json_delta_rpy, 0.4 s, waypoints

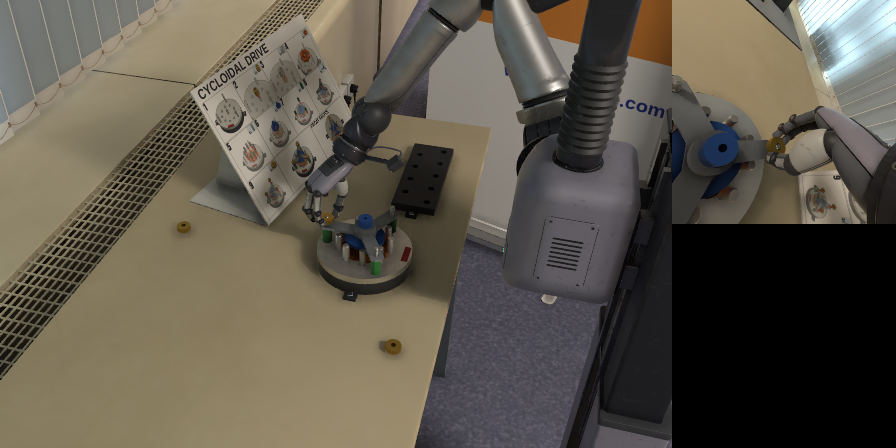R 446 -99 95, 0 0 -100, 68 73 0, 18, tips 11 23 104, 20 53 105, 5 55 105, -8 36 47. Base. Camera 126 922 903, 23 -76 -61, -96 -28 0

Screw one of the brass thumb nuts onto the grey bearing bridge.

{"arm": {"position": {"x": 0.7, "y": -0.9, "z": -0.5}, "rotation": {"roll": -0.4, "pitch": 0.1, "yaw": -54.3}, "grip": 0.05, "thumb": {"thumb_x": 3.7, "thumb_y": 20.9, "thumb_z": -7.0}, "index": {"index_x": -2.0, "index_y": -10.1, "index_z": -3.6}, "middle": {"middle_x": -0.6, "middle_y": -11.6, "middle_z": -5.0}, "ring": {"ring_x": 0.0, "ring_y": 0.0, "ring_z": -0.1}}}
